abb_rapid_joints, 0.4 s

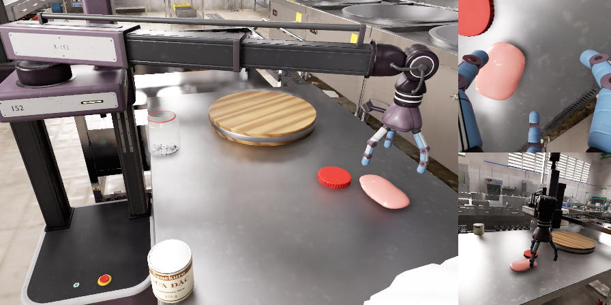R joints -64 270 277 0 -90 -28, 483 887 69, 0 0 -100, -3 100 0, 131, tips 0 -74 147, 64 37 147, -64 36 147. Torso joints 596. Camera 1130 309 529, -84 19 -51, 22 98 0
MoveAbsJ [-64.0,270.2,276.7,0.0,-90.0,-27.6], vmax, fine, tool0;
g_MoveTo 131.1;
Set_thumb [0.0,-73.8,146.5];
Set_index [63.6,36.6,146.6];
Set_middle [-63.8,36.4,146.7];
Set_torso [595.6];

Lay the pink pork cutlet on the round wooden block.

MoveAbsJ [-62.6,269.5,275.9,0.0,-90.0,-28.9], vmax, fine, tool0;
g_MoveTo 131.4;
Set_thumb [0.0,-74.2,146.2];
Set_index [64.0,36.6,146.6];
Set_middle [-64.2,36.5,146.6];
